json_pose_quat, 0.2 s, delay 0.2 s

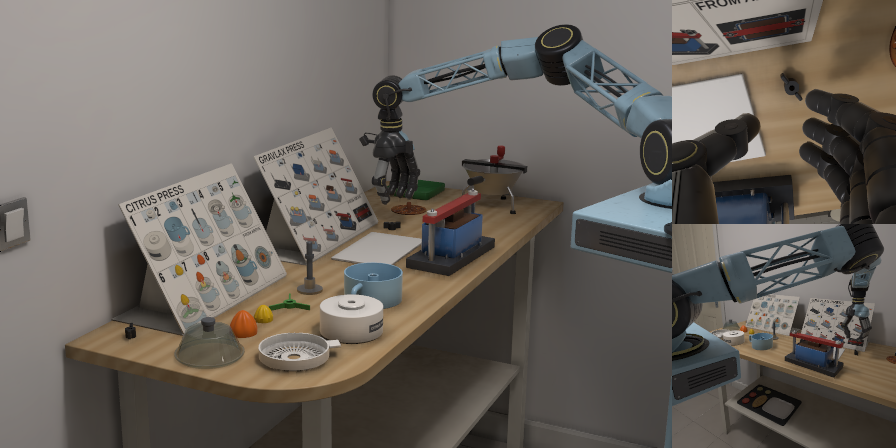R 905 -55 113, -1 -6 -100, 9 -99 6, 42, tips 0 -36 176, 30 29 178, 0 29 178, -30 29 178. Base. Camera -858 1964 813, 67 -68 -28, -71 -70 0
{"arm": {"position": [0.905, -0.055, 0.113], "rotation": [0.030, 0.998, 0.047, -0.005], "gripper": 0.042, "thumb": [0.000, -0.036, 0.176], "index": [0.030, 0.029, 0.178], "middle": [0.000, 0.029, 0.178], "ring": [-0.030, 0.029, 0.178]}, "base": [0.000, 0.000, 0.000]}

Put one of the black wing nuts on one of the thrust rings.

{"arm": {"position": [0.911, -0.058, 0.105], "rotation": [0.034, 0.998, 0.045, -0.001], "gripper": 0.036, "thumb": [0.000, -0.031, 0.176], "index": [0.030, 0.028, 0.178], "middle": [0.000, 0.028, 0.178]}}
